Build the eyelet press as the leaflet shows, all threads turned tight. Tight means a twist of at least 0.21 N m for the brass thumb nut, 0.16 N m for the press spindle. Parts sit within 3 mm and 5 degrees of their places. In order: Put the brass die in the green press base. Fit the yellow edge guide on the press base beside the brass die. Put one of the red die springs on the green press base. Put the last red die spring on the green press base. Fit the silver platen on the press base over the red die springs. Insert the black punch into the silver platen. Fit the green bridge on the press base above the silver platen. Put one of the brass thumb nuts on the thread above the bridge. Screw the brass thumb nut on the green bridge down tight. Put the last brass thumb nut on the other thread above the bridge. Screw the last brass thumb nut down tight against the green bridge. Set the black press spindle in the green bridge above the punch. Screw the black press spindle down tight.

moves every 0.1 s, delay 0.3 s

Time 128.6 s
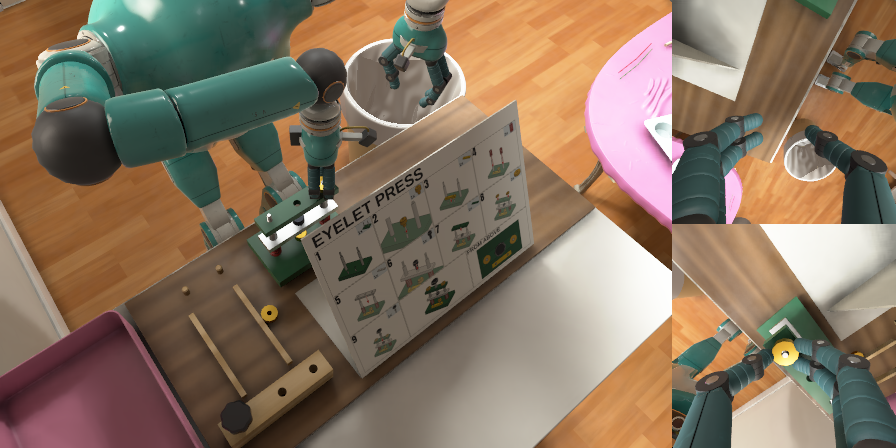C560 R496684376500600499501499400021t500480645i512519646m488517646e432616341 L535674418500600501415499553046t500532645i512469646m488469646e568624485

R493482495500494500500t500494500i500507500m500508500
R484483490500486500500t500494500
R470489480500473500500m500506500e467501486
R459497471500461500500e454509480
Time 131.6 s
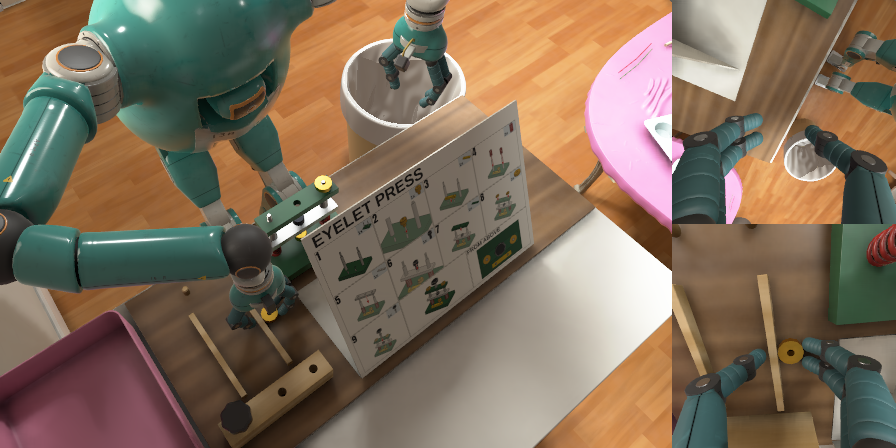C560 R471718330500600499582500557039t500471645i512528646m488528647e398645324 L535674418500600501415499553046t500532645i512469646m488469646e568625485

Rt500504500i500496500m500495500
R500500499
R500501499t500504500i500496500m500495500
R499502499t500504500i500501500m500501500
Rt500502500i500499500m500498500
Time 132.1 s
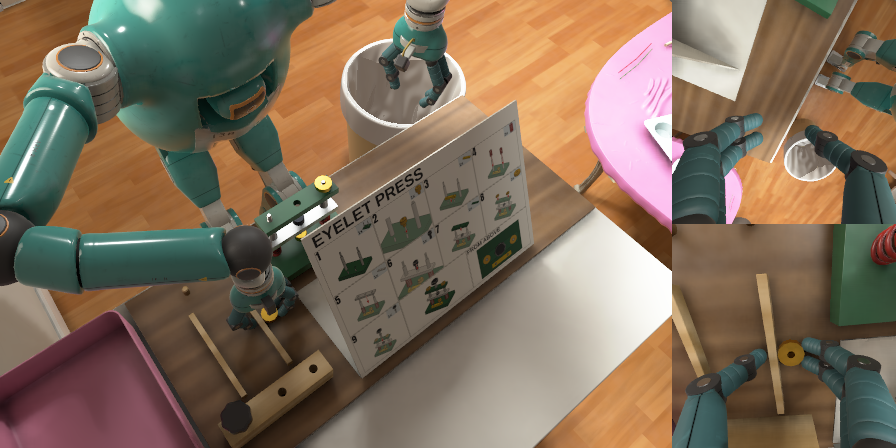C560 R471718329500600499582500557034t500474645i512526646m488525647e398646324 L535674418500600501415499553046t500532645i512469646m488469646e568625485

R499502500t500505499i500495499m500495499
R500502500t500509497i500490498m500490497
Rt500511496i500489497m500488497
Rt500511496m500489497
Rt500512496i500489497m500489497
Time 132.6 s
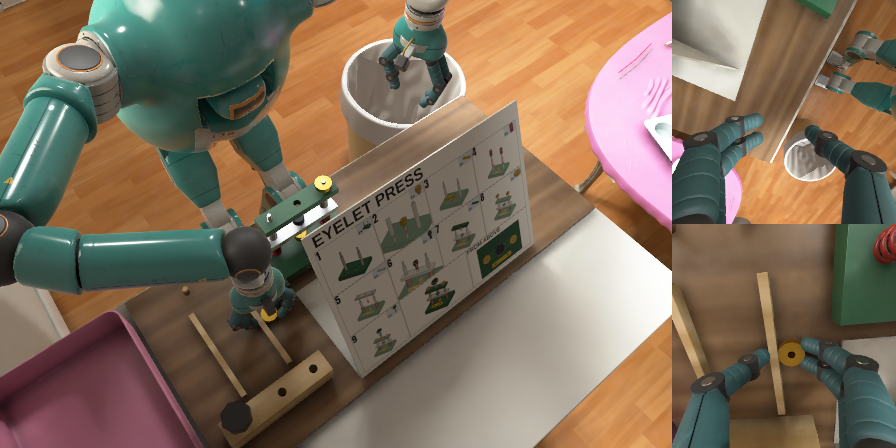C560 R471719329500600499582500557032t500476645i512526646m488525647e398646324 L535674418500600500415499553046t500532645i512469646m488469646e568625485

hold
hold
hold
hold
hold
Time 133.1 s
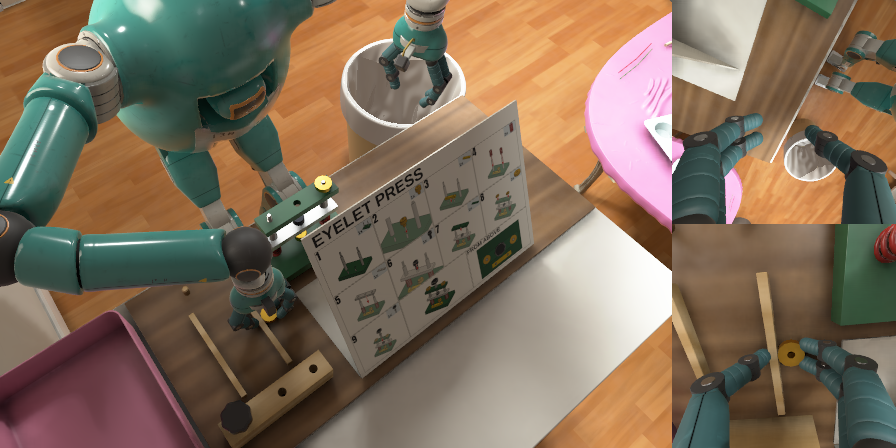C560 R471719329500600499582500557030t500477645i512525646m488524646e398646324 L535674418500600500415499553046t500532645i512469646m488469646e568625485

R499500500500499500500
R499495500500495500500
R500487500500491500500
R500475500499483500500
R498466500499474500500t500506498i500491498m500491498e495483503
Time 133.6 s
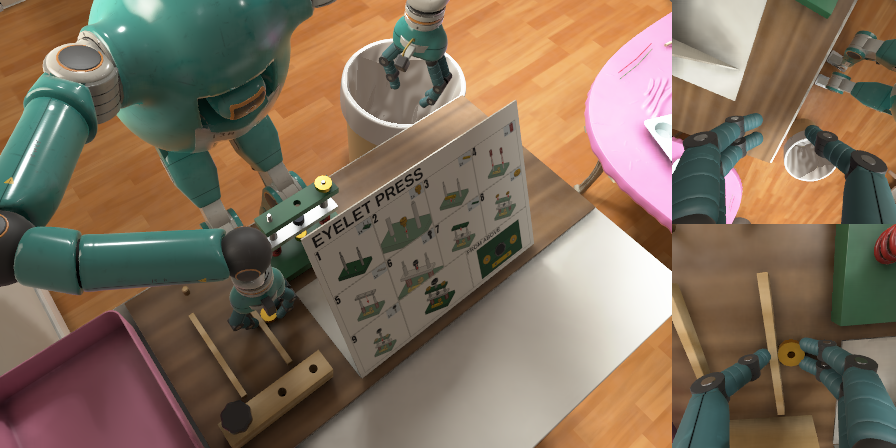C560 R471719329500600500581500558030t500477645i512525646m488524646e398646324 L535674418500600501415499553046t500532645i512469646m488469646e568625485

R500453503500465500500t500502501i500496500m500496500
R501447507500459500500t500502500i500497500m500497500
R502451511500455500500t500503500i500496500m500496500
R502458514500453501500t500497504i500501503m500500503e505484504
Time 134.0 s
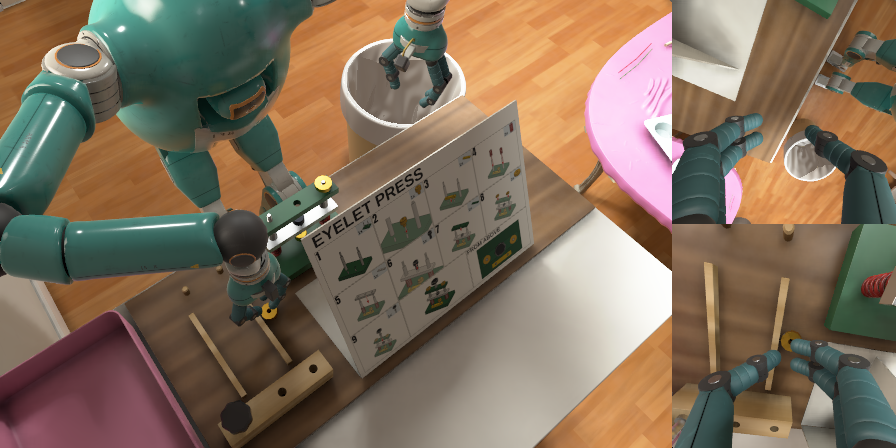C560 R471703330501600499553501585007t500489641i512514644m488513644e397639325 L535674418500600500415499553046t500532645i512469646m488469646e568624485

R502463519500452501500t500497504i500501503
R503467523500452500500t500498503i500499502m500500502
R503474524500452500500t500503501i500496500m500496500
R503479524500452501500t500504500i500495500m500495500e511493502
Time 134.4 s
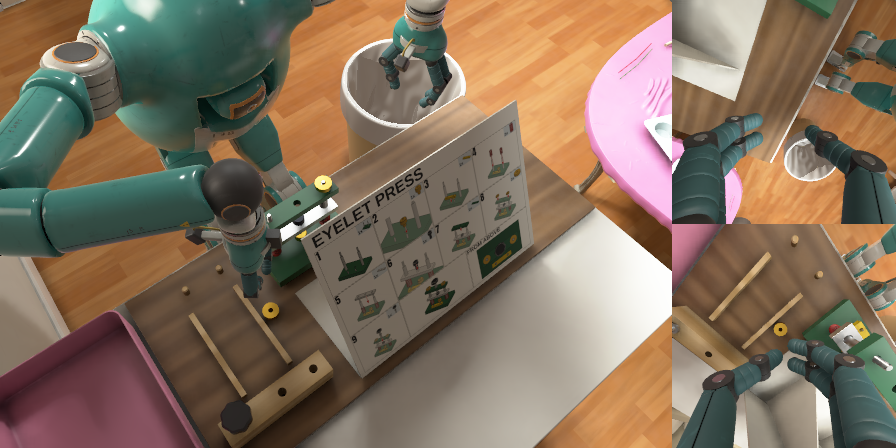C560 R472684337501600499485501599008t500488645i512514646m488512646e398632327 L535674418500600501415499553046t500532645i512469646m488469646e568624485

R503485525500452501500t500505500i500495500m500495500e512494502
R504490525500453500500t500505500i500495500m500495500e512498501
R503496524500453500500i500495500m500496500e513503500
R503500522500455500500t500503499i500497499m500497499e512503500
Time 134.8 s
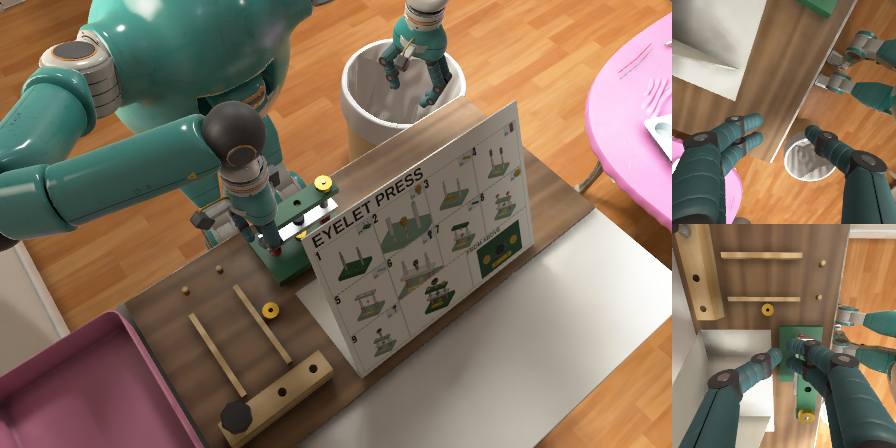C560 R473674347500600499423501564001t500491645i512509647m488508647e403630328 L535674418500600500415499553046t500532645i512469646m488469646e568624485

R502504518501461501500t500508496i500493497m500493497e511504500
R502507513500471500500t500513493i500490495m500489495
R501511508500484500500t500509496i500493497m500492497
R501513504t500502500i500499500m500498500
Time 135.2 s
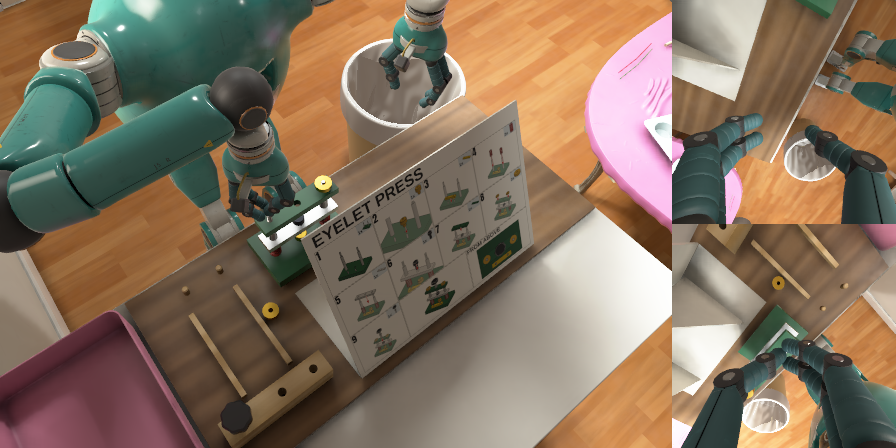C560 R475673356501600499400501508000t500494645i512505646m488505646e407630328 L535674418500600501415499553046t500532645i512469646m488469646e568624485

R500510502t500501500m500499500
R500504501
Ri500499500
hold
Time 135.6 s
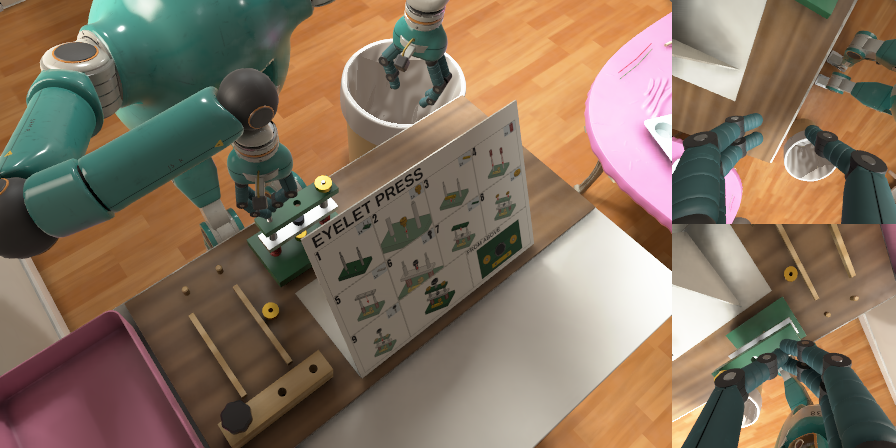C560 R475678359500600499401500488000t500496645i512504646m488504646e410633327 L535674418500600500415499553046t500532645i512469646m488469646e568624485

hold
hold
Rt500501499
hold
Rt500502499
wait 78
R499493499t500501499i500499499m500499499
R496486496500501500500t500494500i500507500m500507500
R487486489500510500500t500482501i500517501m500517501
R478493480500522500500t500477501i500517500m500518500
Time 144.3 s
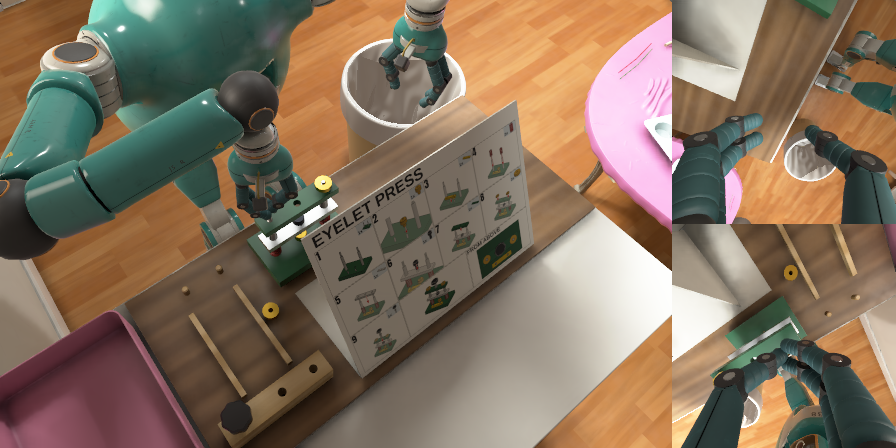C560 R475678359500600499401500488000t500495645i512504646m488504647e410634327 L535674418500600501415499553046t500532645i512469646m488469646e568624485

R475504467500533500500i500518500m500519500e460499499
R480517458500541500500m500512500e462505499
R499531459500541500500e484512497
R518542464500536500500e506517495
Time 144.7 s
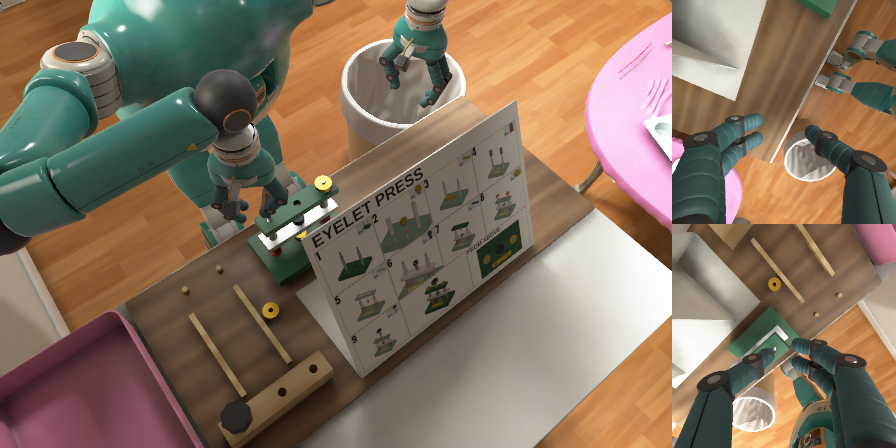C560 R467674351500600499402500519029t500475646i512521646m488521646e398632327 L535674418500600500415499553046t500532645i512469646m488469646e568624485

R523551473500531500500e513521494
R518557482499528500500e513525494
R510553491499523499500e509521496
R505547496499518499500
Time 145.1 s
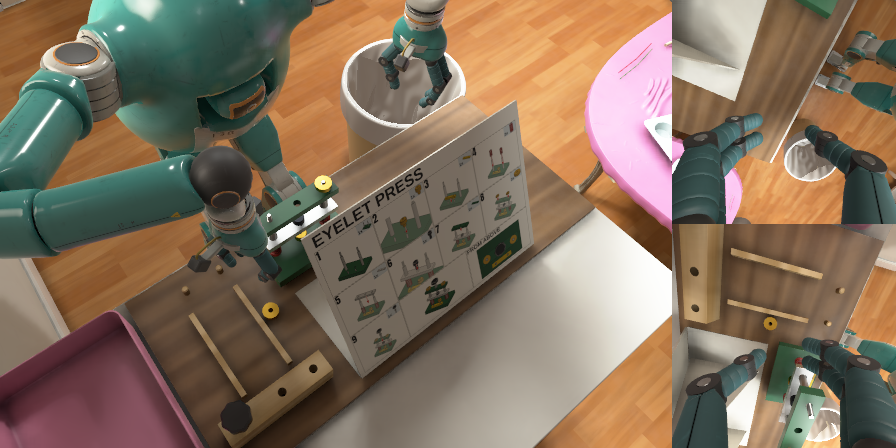C560 R469689336500600500423500564039t500471646i512528646m488527647e395636326 L535674418500600501415499553046t500532645i512469646m488469646e568624485

R503536499500513499500
R501524500500509500500
R500512500
hold
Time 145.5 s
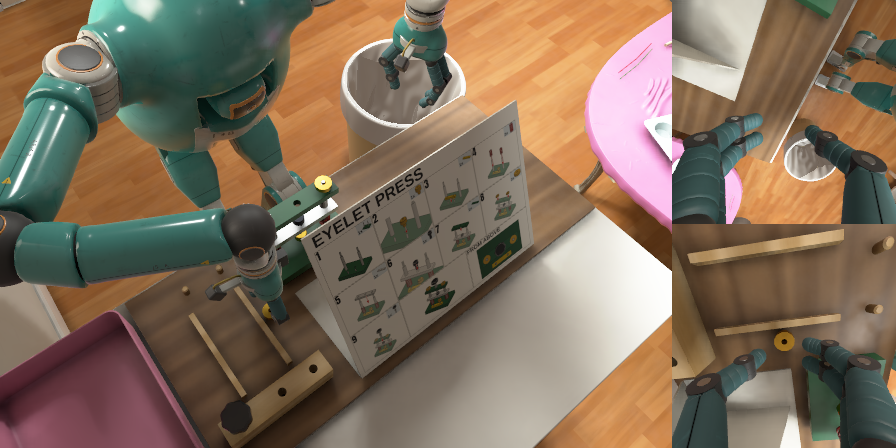C560 R473712332500600499450501587039t500471646i512528646m488528647e399648324 L535674418500600501415499553046t500532645i512469646m488469646e568624485

hold
hold
R500504500500500499500t500502500i500499500m500498500
R500509500t500506498i500496499m500495499
R500509500t500502500i500499500m500498500
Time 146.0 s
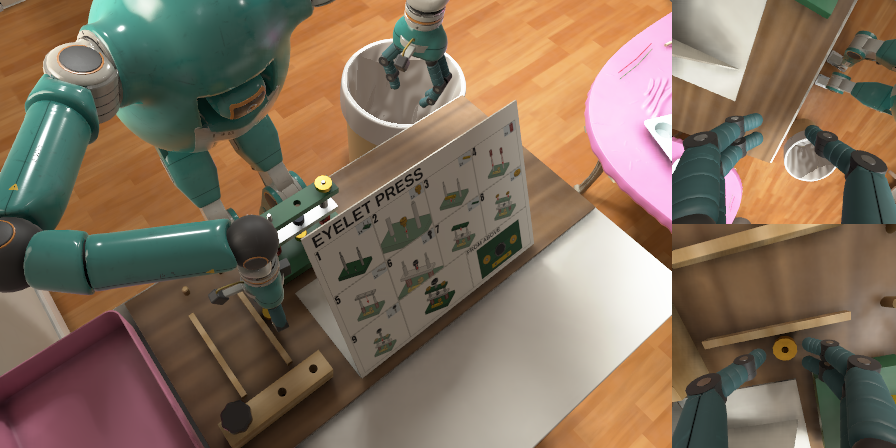C560 R473715332500600499453501588039t500471646i512528646m488528647e400649324 L535674418500600500415499553046t500532645i512469646m488469646e568624485

R500506500t500506499i500495500m500495499
R500503500t500501500i500499500m500499500
Rt500499500i500499500m500501500
Rt500497501
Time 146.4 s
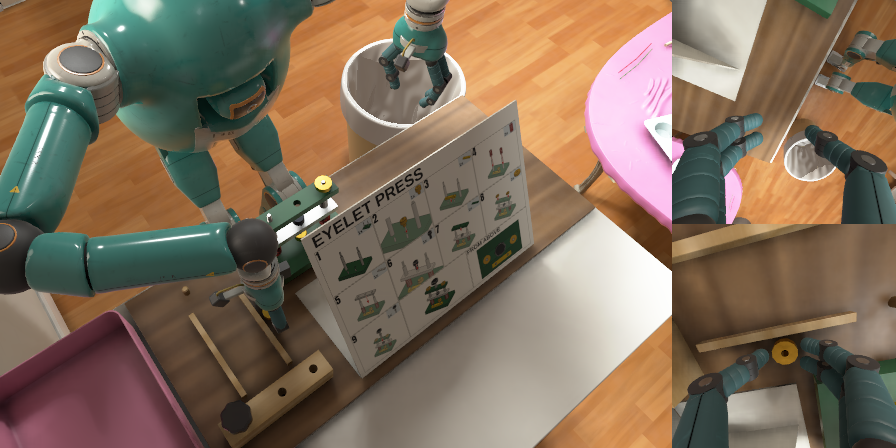C560 R473718332501600499453501588033t500475645i512526646m488525646e400650324 L535674418500600501415499553046t500532645i512469646m488469646e568624485

hold
R500500500t500503500i500497500m500496500
Rt500505500i500496500
Rt500505500
Rt500505500i500496500m500496500
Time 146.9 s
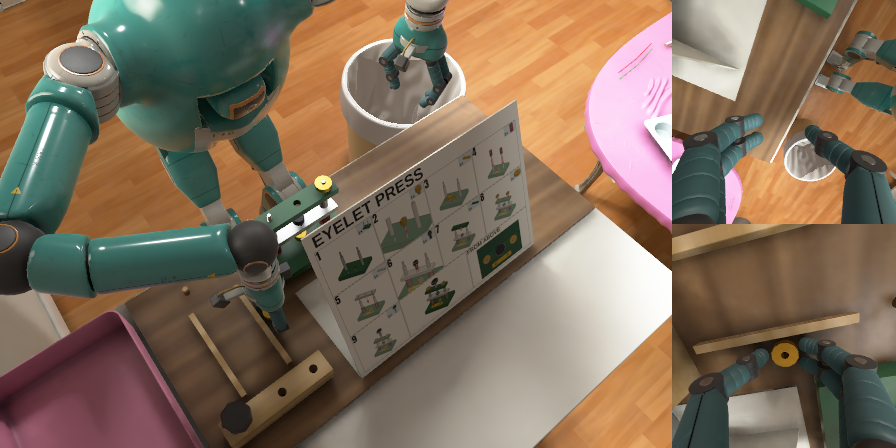C560 R473719332501600499453501588032t500475645i512524646m488524646e400651324 L535674418500600501415499553046t500532645i512469646m488469646e568624485

Rt500505500i500496500m500496500
Rt500500501i500496500m500496500
Rt500502499i500499500m500499500
Rt500508497i500496499m500496499
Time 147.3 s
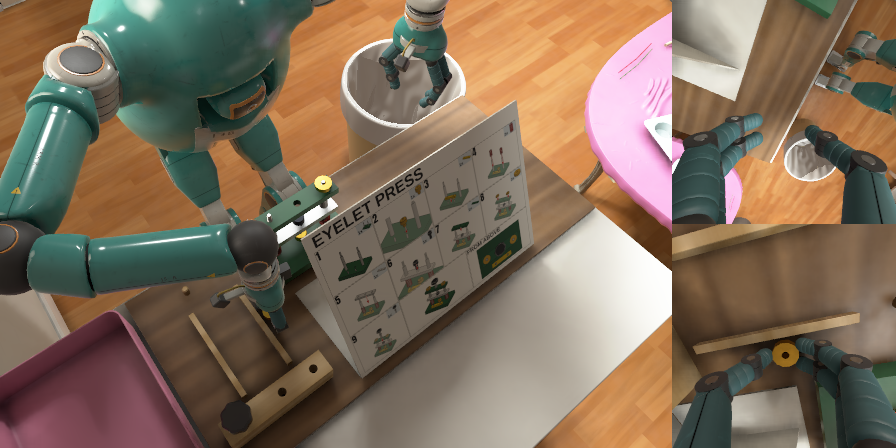C560 R473719332501600499453501588023t500480646i512520646m488520646e400651324 L535674418500600501415499553046t500532645i512469646m488469646e568624485

Rt500513494i500493497m500493497
Rt500513495i500491497m500491497
Rt500513496i500490497m500490497
R500495500500498500500t500512496m500490497
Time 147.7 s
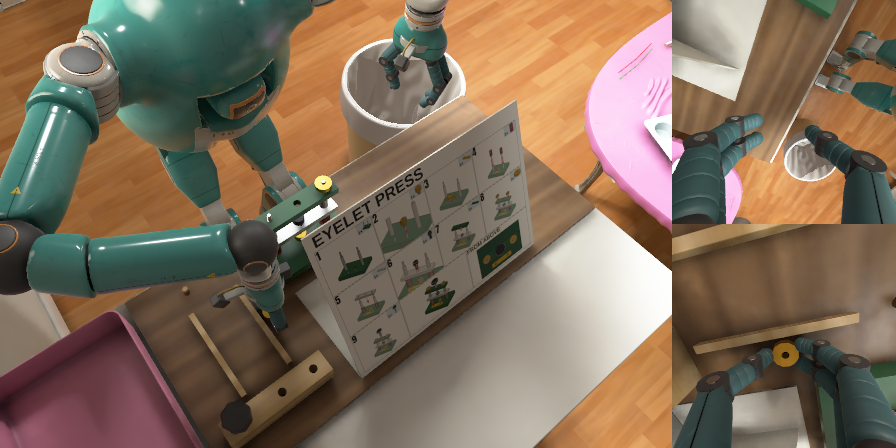C560 R473719332501600499453501588021t500481645i512519647m488519647e400651324 L535674418500600501415499553046t500532645i512469646m488469646e568624485

R500488500500496500500
R500477500500492500500
R499467501500488500500
R496456504500484500500e496478503 Le500500499
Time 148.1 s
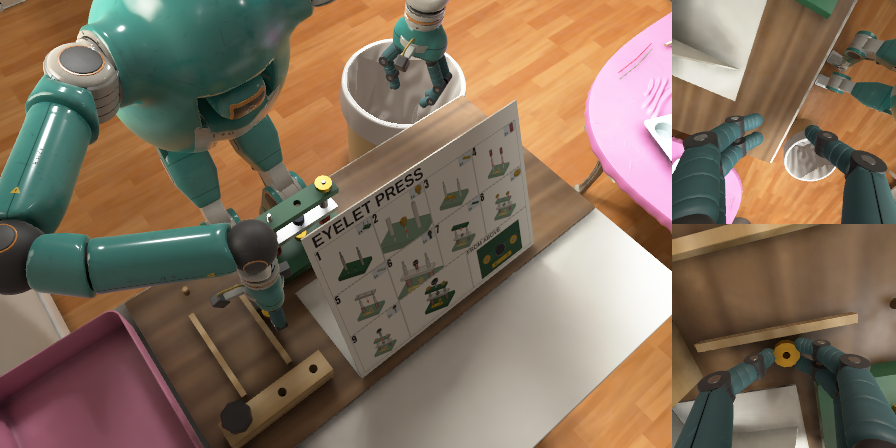C560 R473717332501600499451501587020t500482645i512519646m488519646e400651324 L535674418500600501415499553046t500532645i512469646m488469646e568624485

R493449507500481501500e495475504
R488446512500476501500e491475505
R483448518500471500500
R480453526500468500500
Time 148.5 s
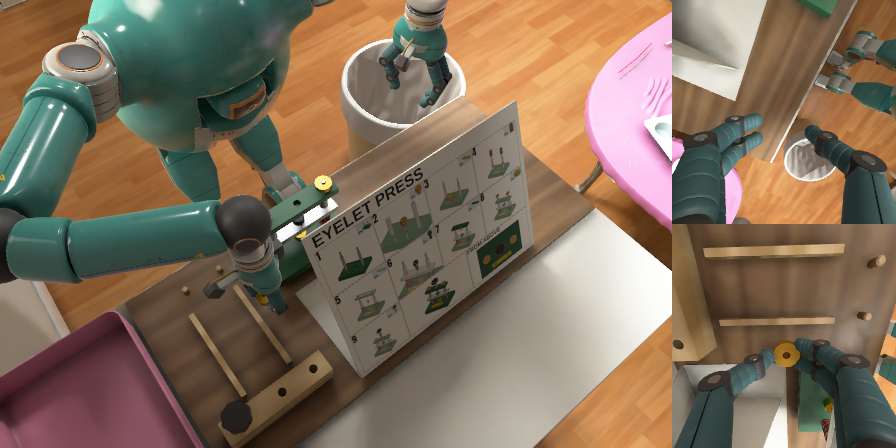C560 R472701333501600499435502576019t500482645i512519646m488519646e398644324 L535674418500600501415499553046t500532645i512469646m488469646e568624485

R482459533500465501500
R500471538500461501500
R519484538500460501500e534492501
R526497531500466501500e538497501
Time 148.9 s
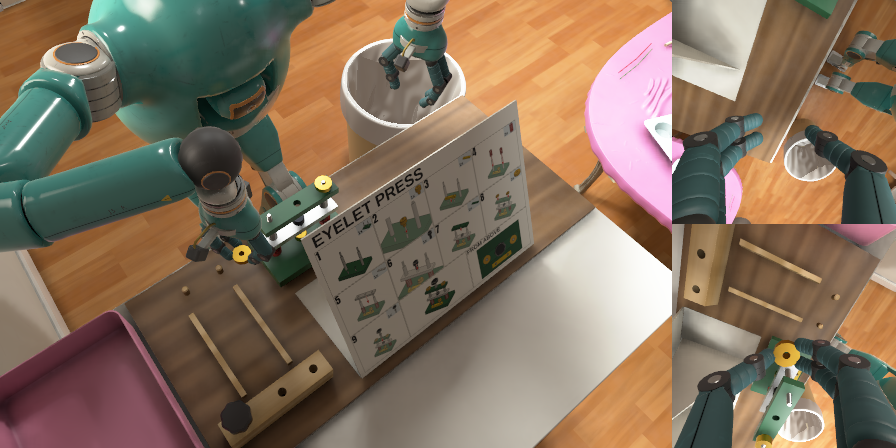C560 R465679343501600499408502539019t500482645i512519646m488519646e393635327 L535674418500600501415499553046t500532645i512469646m488469646e568625485

R523506522500476501500e531501501
R514512512501487500500e519506500
R506514505
R501510501
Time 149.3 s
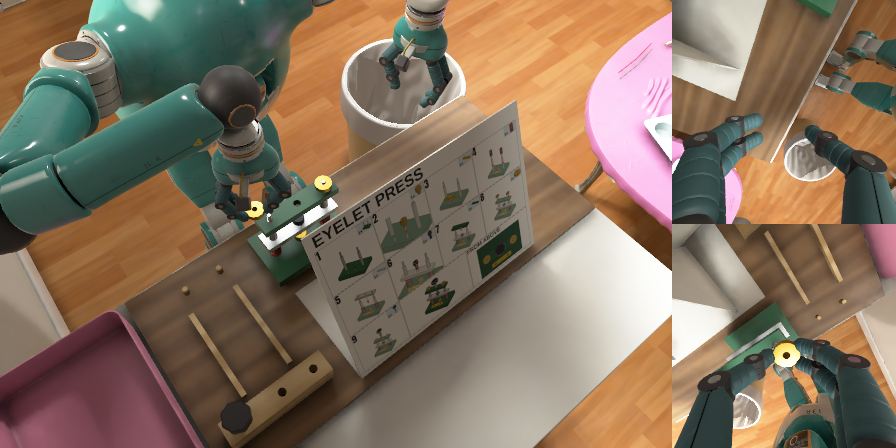C560 R473675358500600498402500483019t500482645i512519646m488519646e407631328 L535674418500600501415499553046t500532645i512469646m488469646e568624485

R500503500
hold
hold
R500500500
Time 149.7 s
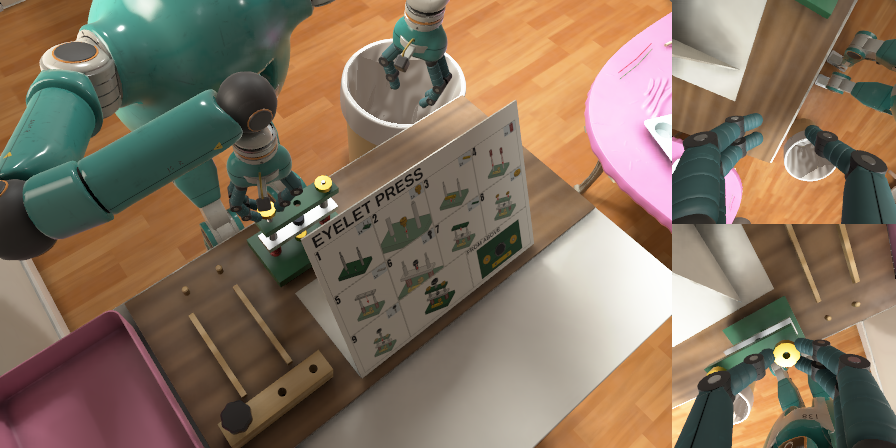C560 R475678359500600499402500479019t500482645i512519646m488519646e409634327 L535674418500600501415499553046t500532645i512469646m488469646e568624485

R501502501499500499500
R501503501498500498500t500511496i500489496
R501504501
R500505500500500500500
R500506500
R500506500
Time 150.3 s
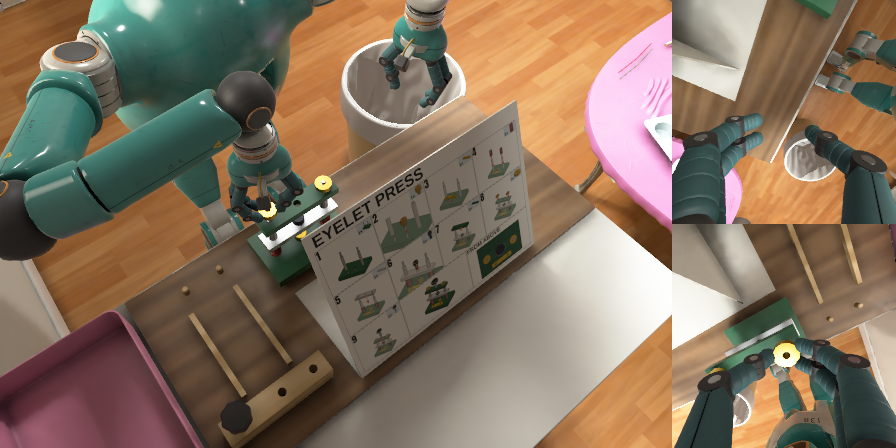C560 R475680360502600497402502479019t500482645i512519646m488519646e409634327 L535674418500600501415499553046t500532645i512469646m488469646e568624485

R500505500
R500505500
R500505500
R500504500
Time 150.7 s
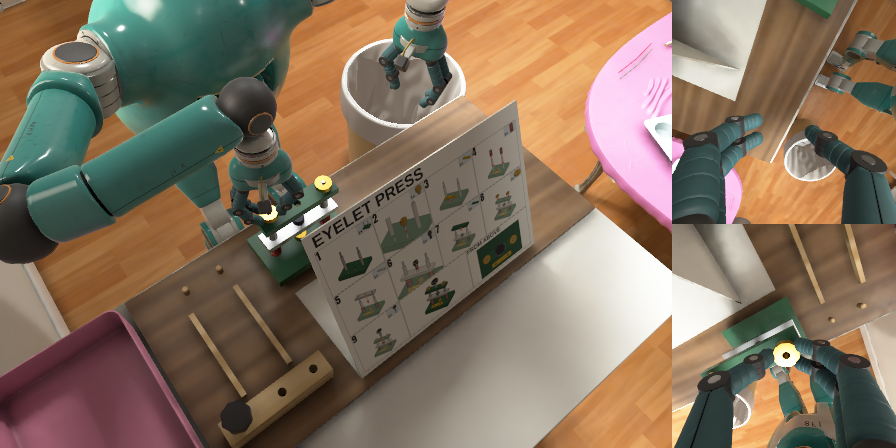C560 R475682360502600498402501479019t500482645i512519646m488518646e409635327 L535674418500600501415499553046t500532645i512469646m488469646e568624485

hold
R500500500
hold
hold
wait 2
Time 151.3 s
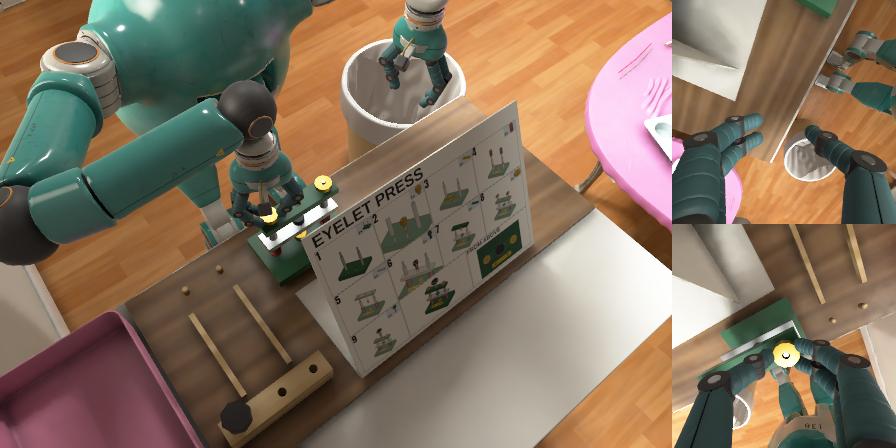C560 R475683360502600498402501479019t500482645i512519646m488518646e409636326 L535674418500600501415499553046t500532645i512469646m488469646e568624485

hold
R500500500500514500500
R500500500500529500500
R501500500500541500500t500510496i500491497m500492497
R500500499500550500500e499492502
R500500499500554500500
R500500499500555500500e498491502
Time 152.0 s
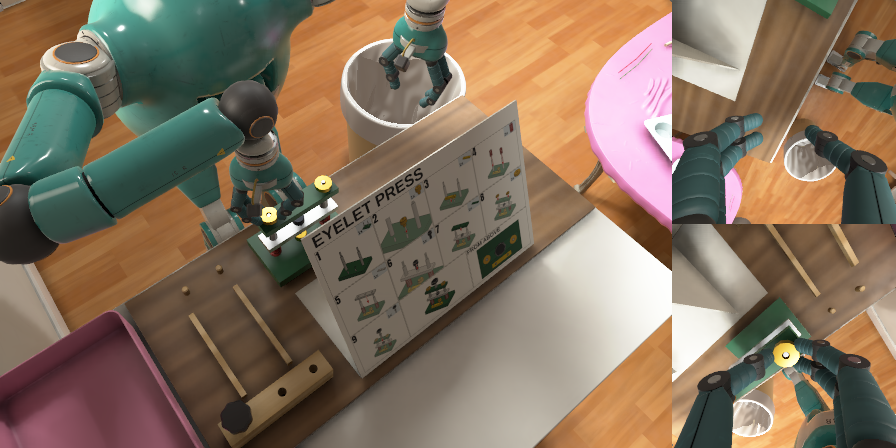C560 R475683359501600497402501517019t500482645i512519646m488518646e409635327 L535674418500600501415499553046t500532645i512469646m488469646e568624485

R500501499500555500500m500493498
R499500499500555500500
R499500499500555500500e497490503
R499501499500555500500
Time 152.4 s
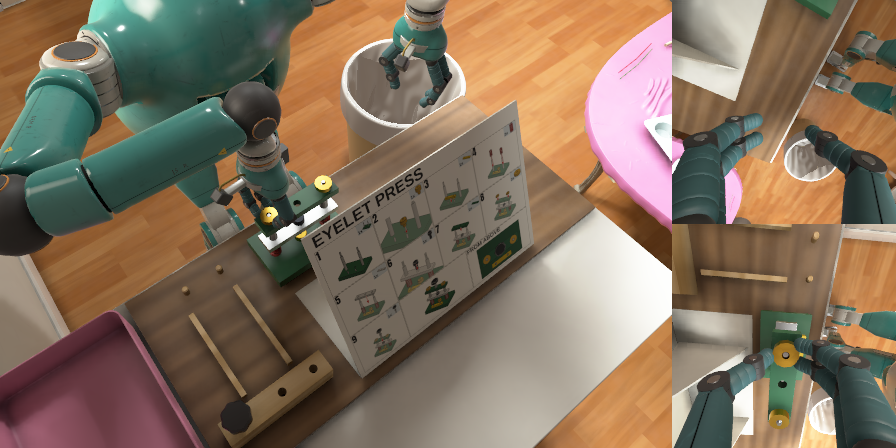C560 R475683359499600497446502584019t500482645i512519646m488518646e409631328 L535674418500600500415499553046t500532645i512469646m488469646e568624485

R498500499500555499500
R498500499500555500500e494492502
R498501500500555500500
R498500500500555500500
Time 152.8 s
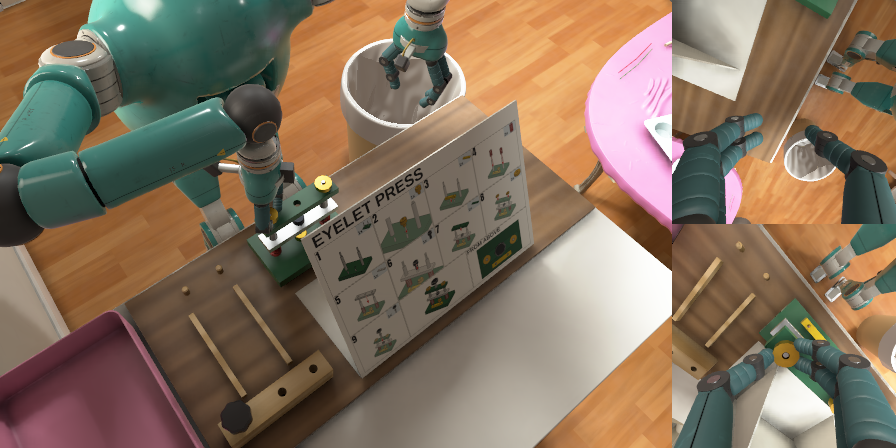C560 R475683359499600499516501599020t500482645i512519646m488518646e408628329 L535674418500600500415499553046t500532645i512469646m488469646e568624485

R498500500500555500500e496492503
R498501501500555500500
R498500501500555500500e496490504
R499500501501555500500
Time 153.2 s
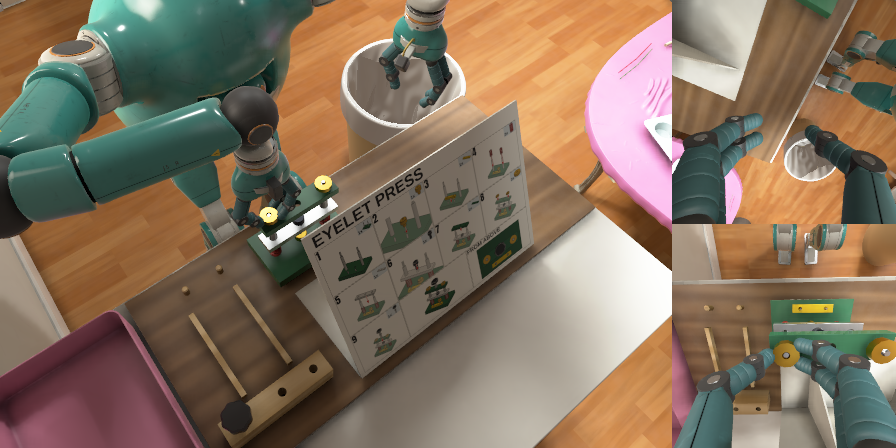C560 R474683359499600500584500554020t500482645i512519646m488518646e406625330 L535674418500600501415499553046t500532645i512469646m488469646e569624485

R499501501501555500500
R499500501500555500500e497491504
R499500502500554500500
R500500502500555500500e499489505
